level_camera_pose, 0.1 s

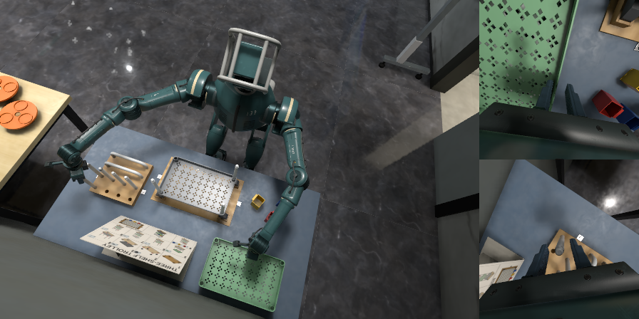R -629 1132 390, -23 96 -13, -46 1 89, 42. L 179 1196 89, -1 100 1, 31 0 95, 26. Base. Camera 1949, 9 91 41, 99 -10 0
R343783347477596487454501589042 L545799272499600501531500595026 B500500500

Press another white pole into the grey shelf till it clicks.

R343790347477596487454501589042
